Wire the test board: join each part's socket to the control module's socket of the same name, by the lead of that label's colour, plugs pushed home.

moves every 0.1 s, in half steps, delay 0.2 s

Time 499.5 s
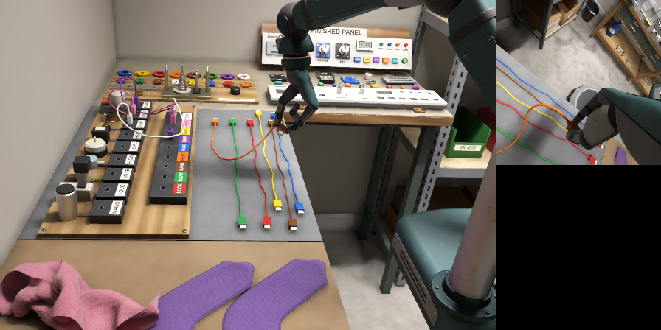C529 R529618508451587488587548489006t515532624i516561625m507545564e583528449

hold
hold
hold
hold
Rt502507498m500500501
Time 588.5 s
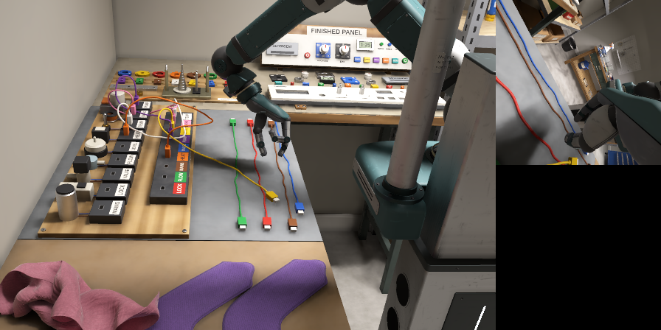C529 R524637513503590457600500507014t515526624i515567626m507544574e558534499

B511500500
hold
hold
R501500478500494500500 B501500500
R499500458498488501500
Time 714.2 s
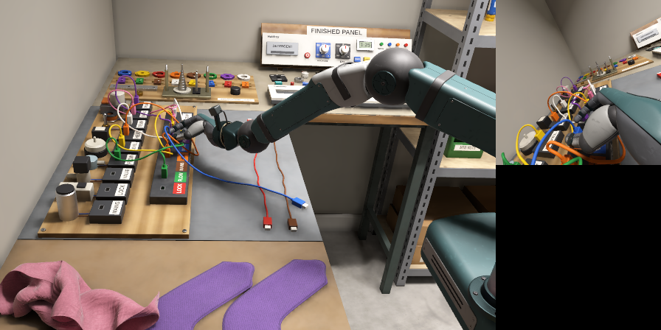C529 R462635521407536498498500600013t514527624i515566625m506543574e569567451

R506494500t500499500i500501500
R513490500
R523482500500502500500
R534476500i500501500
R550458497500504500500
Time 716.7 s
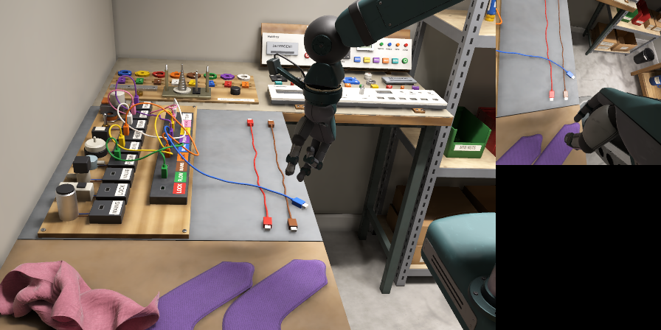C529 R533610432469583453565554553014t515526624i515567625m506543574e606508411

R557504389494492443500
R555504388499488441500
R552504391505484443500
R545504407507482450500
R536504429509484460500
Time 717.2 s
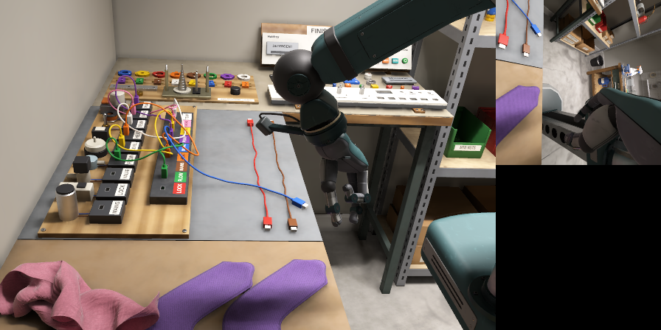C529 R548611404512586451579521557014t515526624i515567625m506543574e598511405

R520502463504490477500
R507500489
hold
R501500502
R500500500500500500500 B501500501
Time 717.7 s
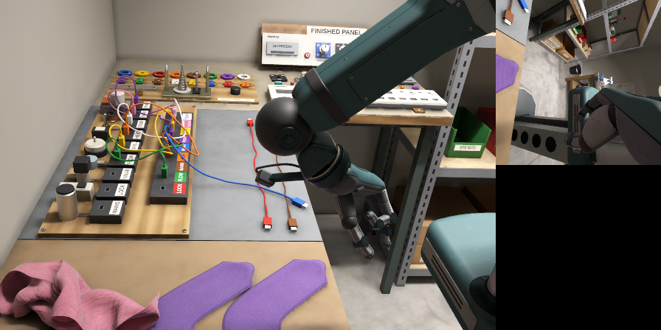C529 R555611391536583458576500565014t515526624i515567625m506543574e590515397

B508500506
B520500515
B535501526
R500500504 B547501535
B556502541
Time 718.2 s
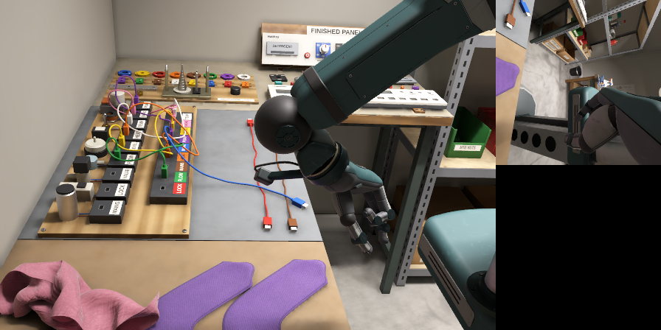C529 R554611394538583459574500567014t515526624i515567625m506543574e589515400

B560502544
R500500500 B559502544
B555502540
B547502535
B536501526
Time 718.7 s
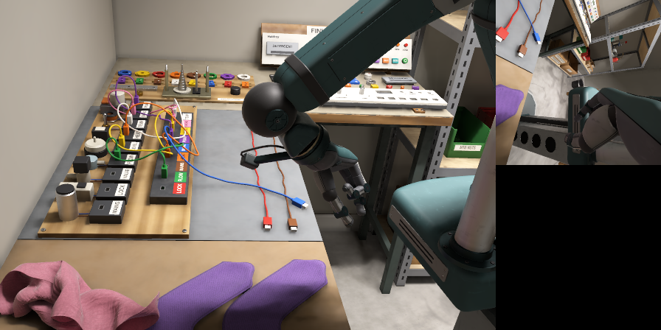C529 R550611412543583465563500578014t515526624i515567625m506543574e584515422

B522501515
R501500497 B510500504
B510500493
B522500481
B538499471
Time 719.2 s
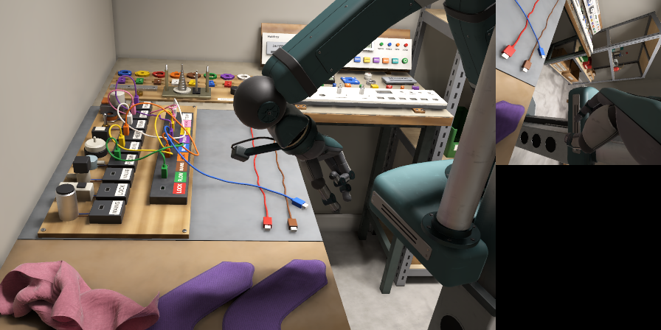C529 R546611420546583468558500582014t515526624i515567625m506543574e579515434

R497500510 B549499462
B557498457
B560498455
B559498456
R501500502 B554498460
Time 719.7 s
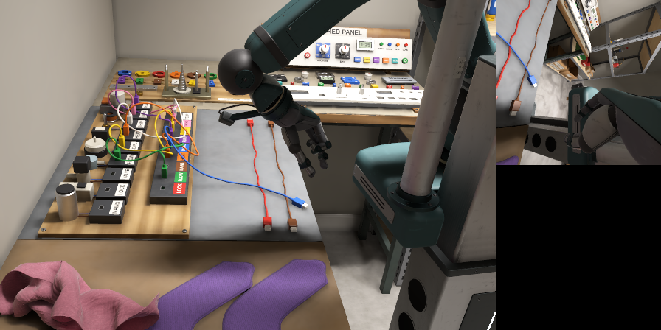C529 R539611452541583462568500574014t515526624i515567625m506543574e574516459

B545499466
B533499476
B519500486
R502498493
hold
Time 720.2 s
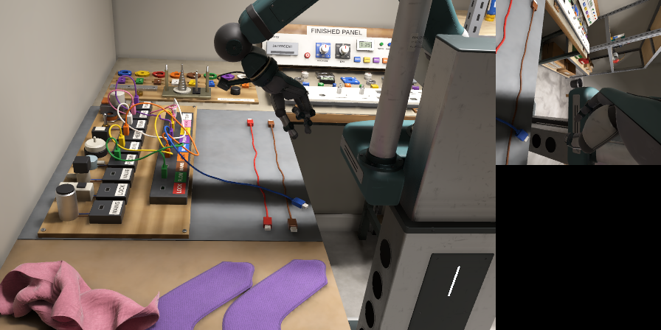C529 R536611488536583457576500565014t515526624i515567625m506543574e571516492

R500500496
hold
hold
hold
R504550477500492500500
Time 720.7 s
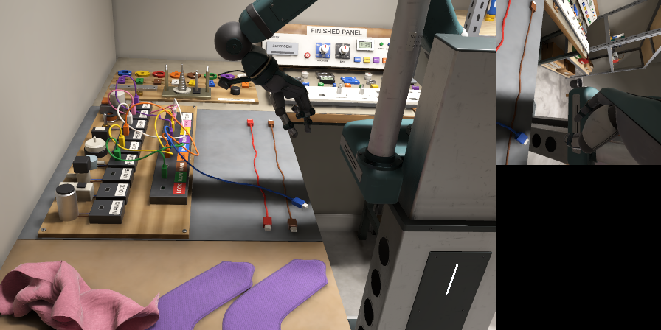C529 R536611488536583457576500565014t515526624i515567625m506543574e571515493

R507600455500484500500
R509620443500480500500
R509610450501482502500
R509568471501490502500
R504524492
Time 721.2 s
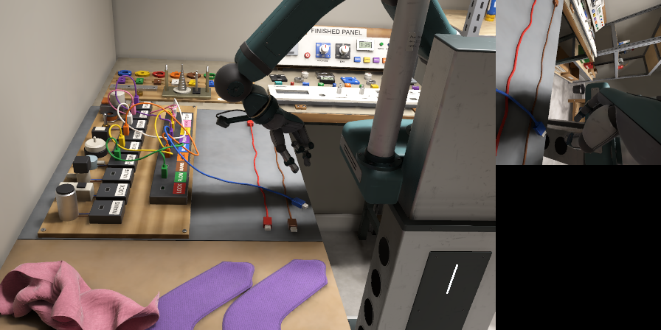C529 R538631478541583462568499573014t515526624i515567625m506543574e563522488

hold
R501498502
hold
hold
R497510503497500499500
R494524507497500497500
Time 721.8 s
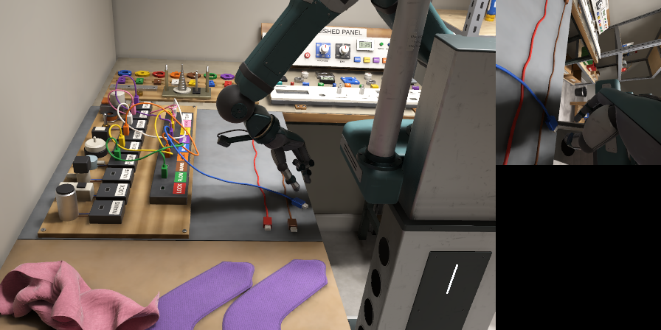C529 R538637476542583463566500575014t515526624i515567625m506543574e559526484

R492534507496500495500
R494538507496500495500
R498534505
R499526503
R500518500498500501500
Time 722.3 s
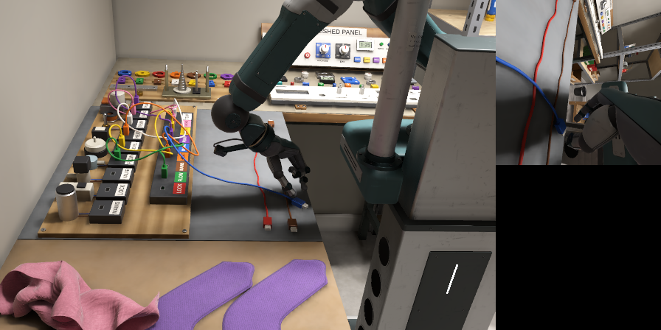C529 R537643477545581461566499575014t515526624i515567625m506543574e554531485

R500514500
R500512500500500500500
R500510500
hold
hold
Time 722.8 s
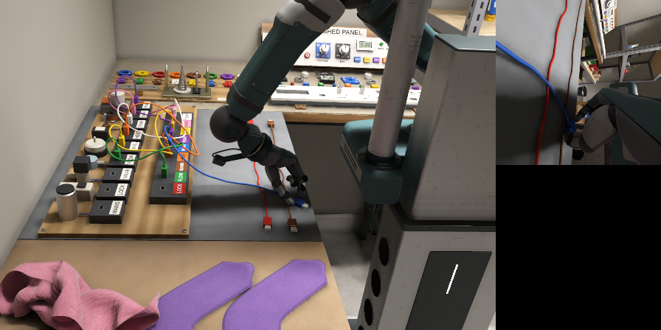C529 R537649478545580461566500575014t515526624i515567625m506543574e551534484

hold
Rt500504500i500496500
hold
Rt500504500i500496500
Rt500503500i500496500
Rt500503500i500496500
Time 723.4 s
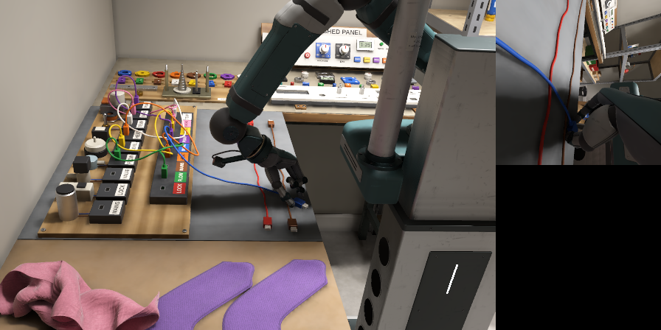C529 R537649478545580461566500575009t515530624i515563625m506543574e550535484

Rt500503500i500495500
Rt500502499i500497499
Rt500507498i501492497m500500498
Rt501513496i502488495m500500497
Rt501514496i502488496m500500497
Ri502488496m500500497
Rm500500497
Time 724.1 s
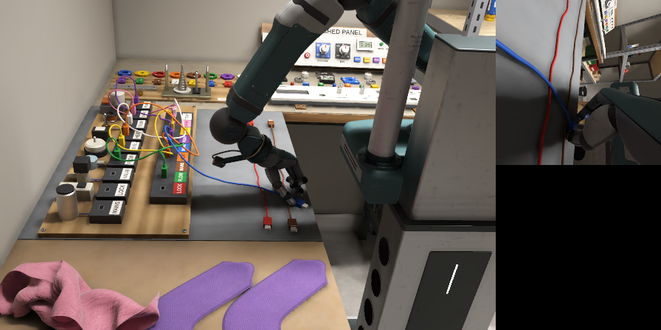C529 R537649478545580461566500575005t515532624i516560625m506544572e550535484

Rm500500497
Rm500500497
hold
R500498500t502513496m500500497
R500492500
R502482499m500500497
R502472499
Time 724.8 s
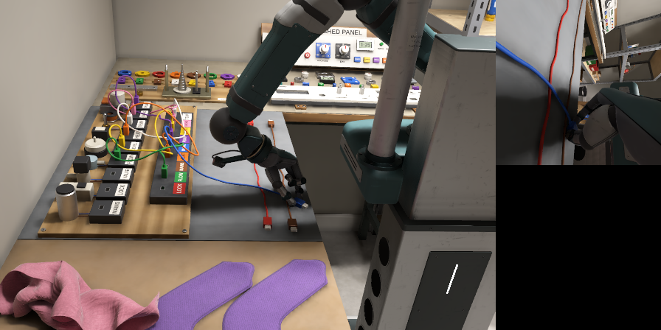C529 R537649478545580461566500575005t515532624i516560625m507544566e550534484

R493460509500504500500
R479448523500510500500m500501499
R462450542500516500500
R447460558500520500500
R437468566499522498500
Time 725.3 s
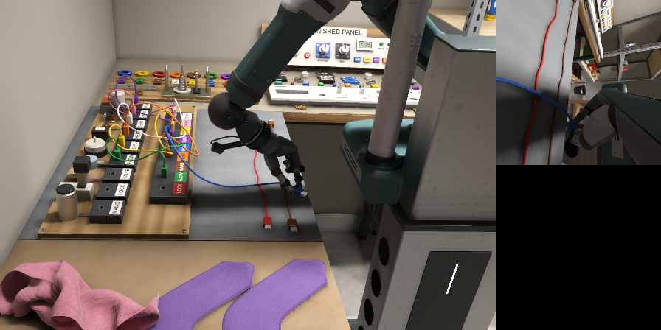C529 R535640480543581460568500573005t515532624i516560625m507544563e554530487

R434470569500522500500
R434468569500520500500
R433468567500518500500
R433470567500518500500
R435472567500516500500
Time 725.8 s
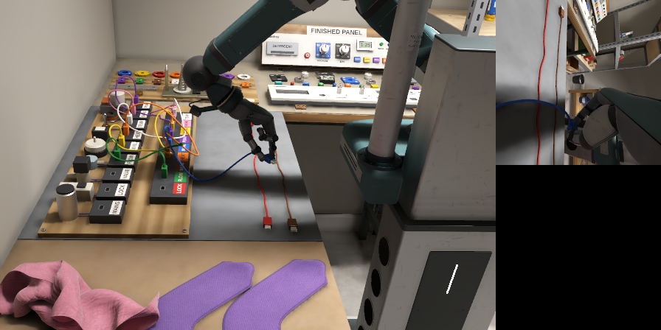C529 R516630499534580451582500557005t515532624i516560625m507545563e549535502

R442472562500514500500
R450478550501512502500
R467486533
R488494513500502500500
R498498501
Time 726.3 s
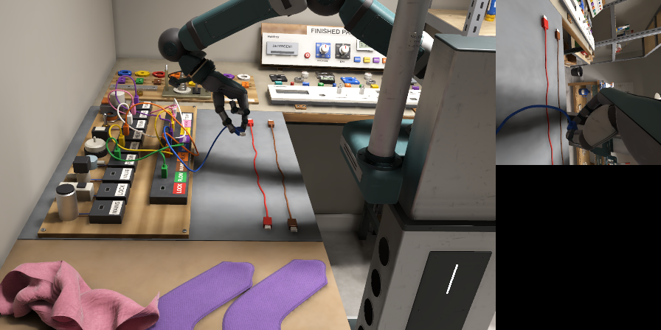C529 R500623515527580447589500546005t515532624i516560625m507545563e543545511

hold
hold
B497500500
B489500500
B476500500
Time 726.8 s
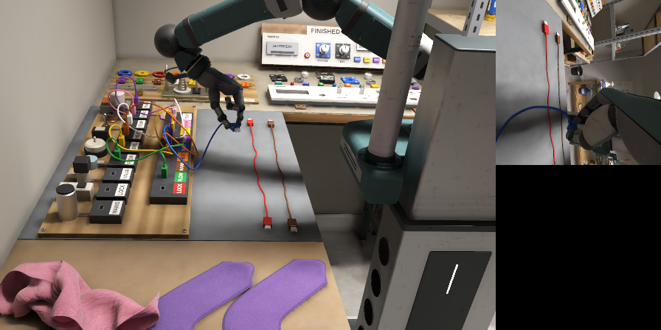C529 R499622515527580447589500545005t515532624i516560625m507545563e543546511

B464500502
B453500504
B446499504
B440499504
B436499502
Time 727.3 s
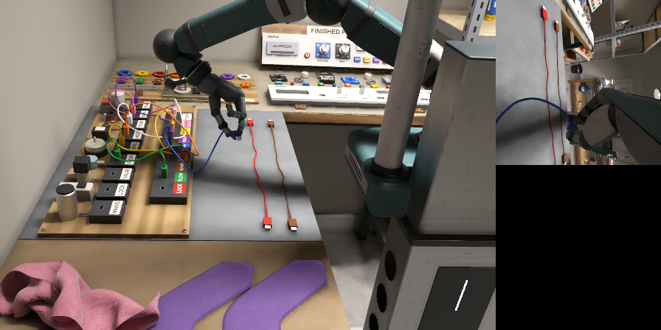C529 R501622502527580447589500545005t515532624i516560625m507545563e544546497

B435500500
B437500500
B441500500
B448500501
B456500500
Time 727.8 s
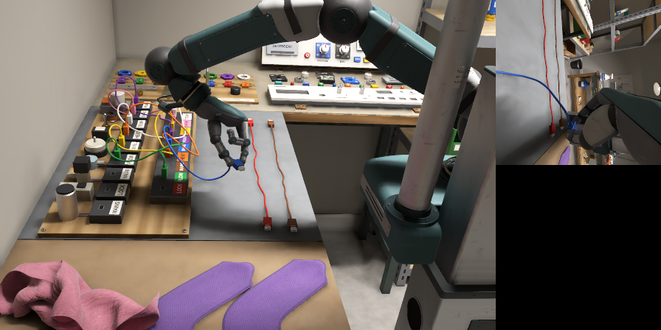C529 R503622463527580447589500546005t515532624i516560625m507545563e546546456

B467500500
B479500500
hold
hold
hold
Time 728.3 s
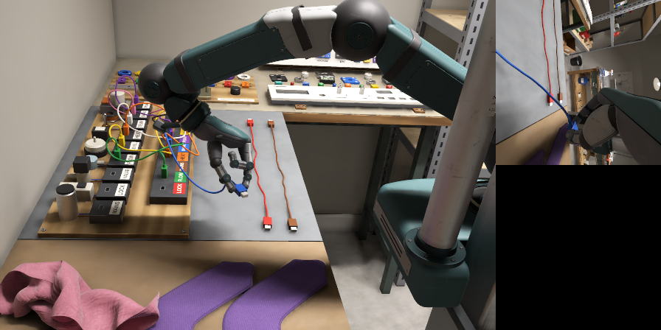C529 R504622444527580447589500546005t515532624i516560625m507545563e547546440

hold
hold
hold
hold
R506498523500504506500 B500500500
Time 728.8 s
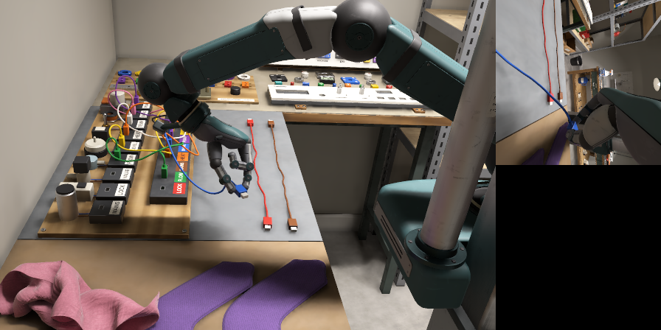C529 R504622445527580447589500546005t515532624i516560625m507545563e547546441

R510496552499508513500
R518492583497514520500
R520490601499516526500
R522488607501518527500
R522488607503516526500
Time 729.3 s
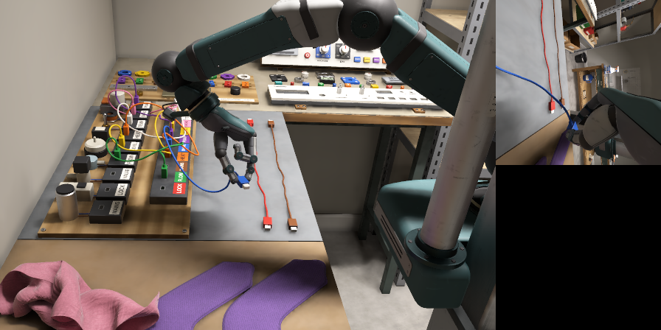C529 R505622455517582445591509540005t515532624i516560625m507545563e552541447

R522490607506516528500
R520492606508514527500
R519490604510512526500
R519490604510512526500
R519490604512512526500
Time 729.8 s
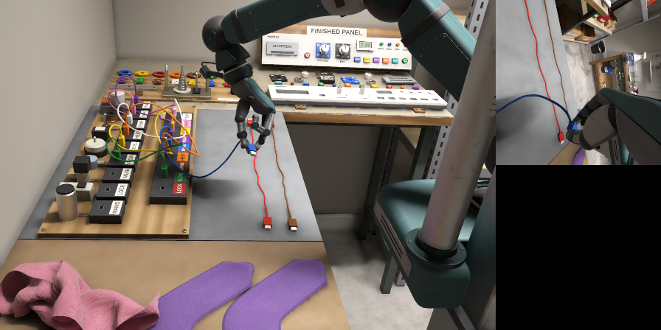C529 R511619486487583446591531527005t515532624i516560625m507545563e564533460

R519490604513510525500
R517490605515508524500
R517492605516508522500
R518492606518506521500
R518492606518506521500
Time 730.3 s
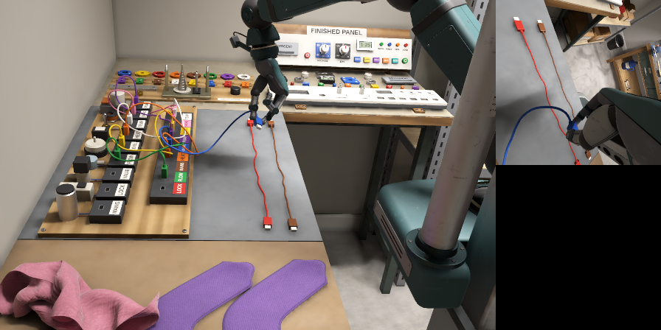C529 R516616518461583459583550523005t515532624i516560625m507545563e575531471

R518490606520504518500
R517492605521504518500
R516492607521502518500
R515492603523502515500
R514494591520502514500
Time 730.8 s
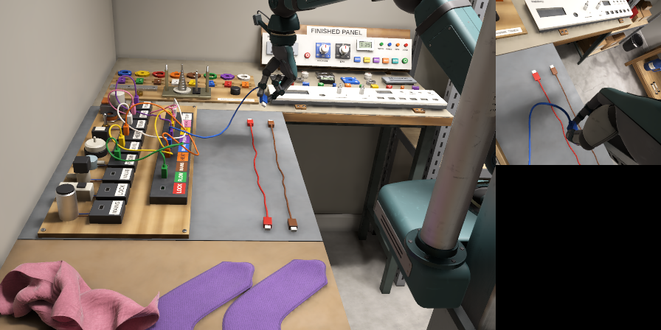C529 R520614545447581474575559529005t515532624i516560625m507545563e580533479

R512496568516500509500
R506498538510500505500
hold
hold
hold
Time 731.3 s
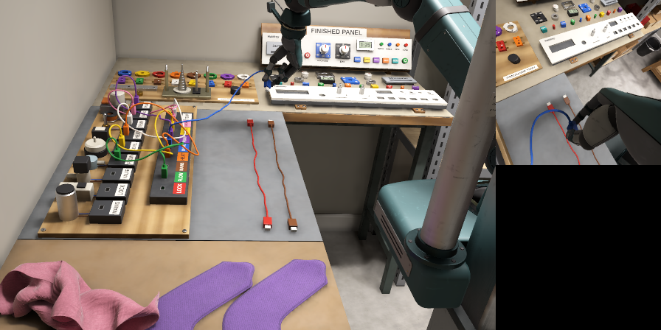C529 R523612567439578486569561537005t515532624i516560625m507545563e583538485

hold
R500500500500500500500
B494500500
B483500500
B470500501
B458500501
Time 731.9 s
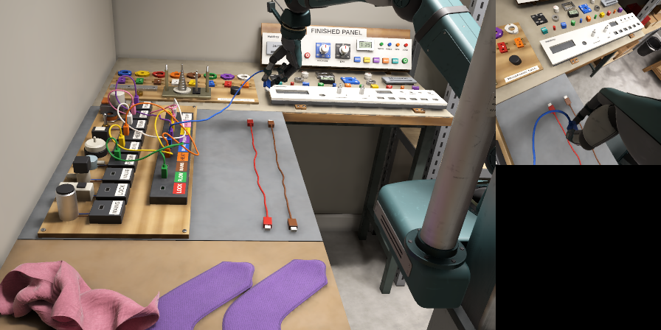C529 R523613566439578486569562537005t515532624i516560625m507545563e583538482

B449500501
R501498497 B442500501
B437500501
B435500500
B435500500
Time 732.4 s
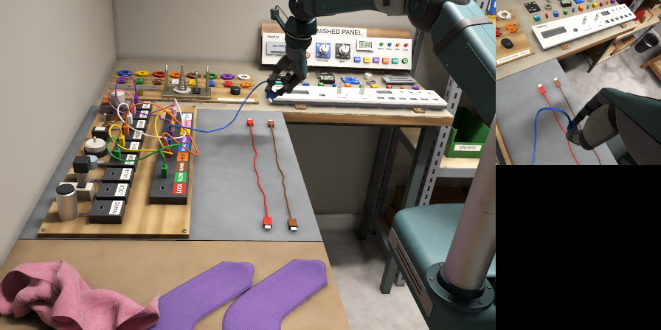C529 R525613539439578486569561537005t515532624i516560625m507545563e585538455

B438500500
B443500500
B451500500
B461500500
B473500500
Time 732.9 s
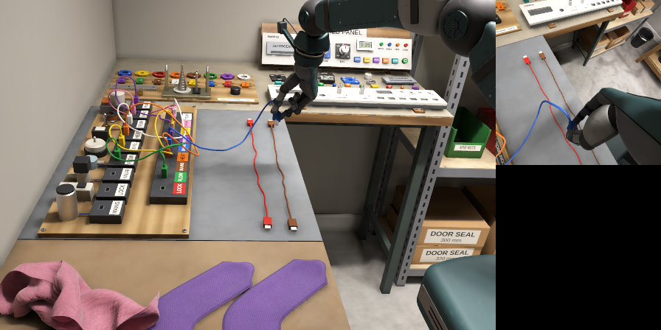C529 R527612509439578486569561538005t515532624i516560625m507545563e587538428

B485500500
B495500503
B500500512
B501500527
R497498497 B500500542
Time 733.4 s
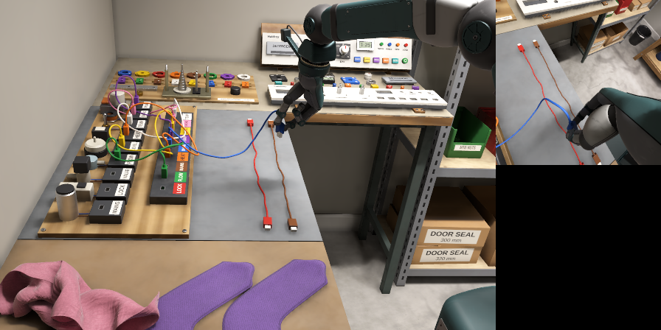C529 R527612495439578486569561538005t515532624i516560625m507545563e587538415

B500500554
R499500498 B500500564
R499500498 B500500570
B500500572
B500500571
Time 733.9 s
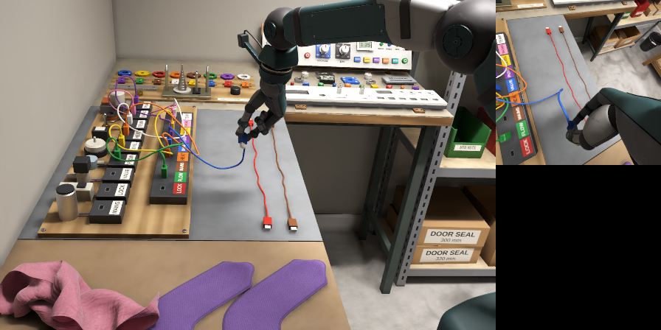C529 R499612474442578475561562550005t515532624i516560625m507545563e572538405

B500500567
B500500559
B500500548
R501500502 B500500534
R501500504 B500500519
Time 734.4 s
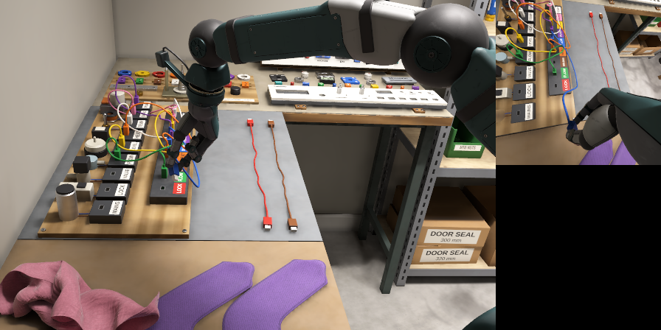C529 R473612442450578462548561563005t515532624i516560625m507545563e561538393

hold
R503500503
hold
hold
hold
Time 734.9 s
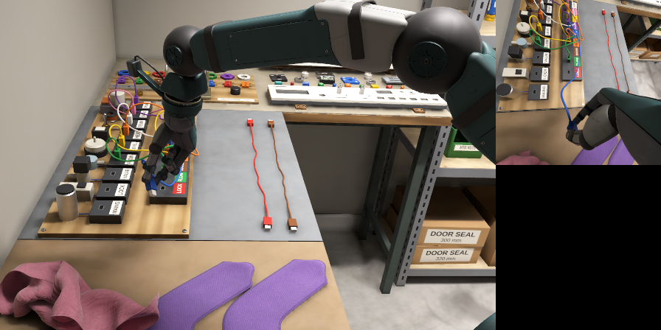C529 R466612432452578459544561566005t515532624i516560625m507545563e558538389

R510502522503502503500
R522502547505504509500
R534502575509506514500
R543504593514506516500
R546506602514506516500
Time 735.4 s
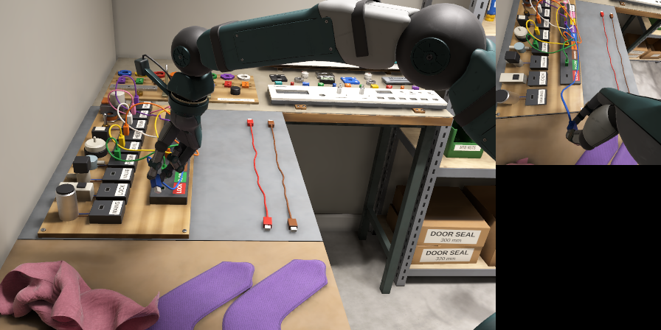C529 R469613439448577462542561567005t515532624i516560625m507545563e561536391

R547506604516508515500
R547508604518508515500
R547506604518506515500
R548506606520506514500
R548506606519506512500
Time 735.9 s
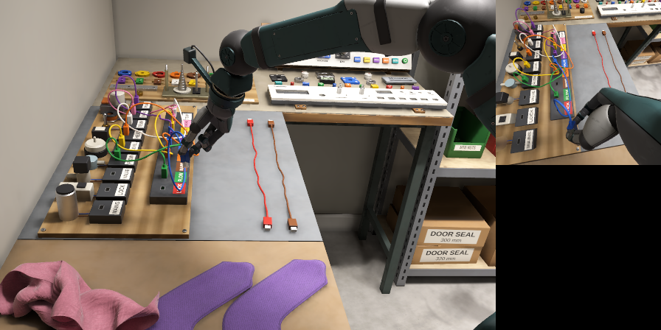C529 R481614466436573477538557573005t515532624i516560625m507545563e569534400

R545506605524504513500
R533506601528502513500
R495500574536492517500
R453494545543482518500
R421492512545476518500t502514496i502489497
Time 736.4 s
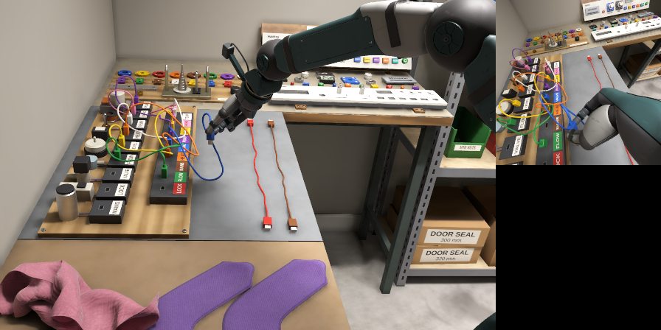C529 R490616494427568494534544583005t515532624i516560625m507545563e573539408

R403494491544474516500
R395508475540474515500
R395526464535476513500t501512496i502487496
R398542461526480512500
R404554459518484508500
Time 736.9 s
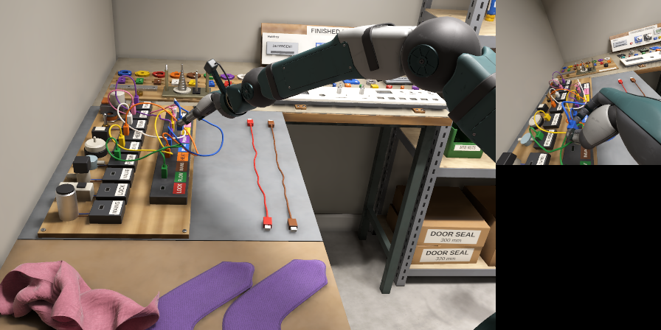C529 R467615495418558501510511599005t516534624i516561626m507545563e564549408

R415566467512486504500
R425568476508490504500t501513496i502485495
R441556485503492503500
R454538491
R464522496
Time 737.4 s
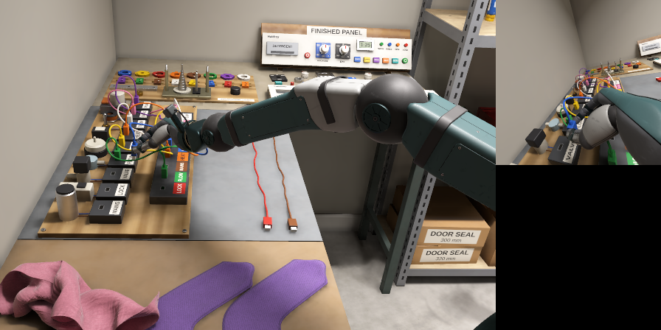C529 R446629488416554498497499600005t516533624i516561626m507545563e555567408

R473512497498498501500
R480504497
R486500497
R493500498
hold
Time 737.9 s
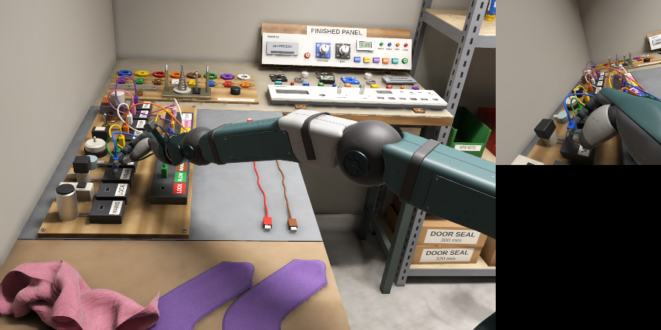C529 R437635486416553496494499600005t516533624i516561626m507545563e551583408

hold
hold
R497506499503498501500
R497510499504498500500
R500510500
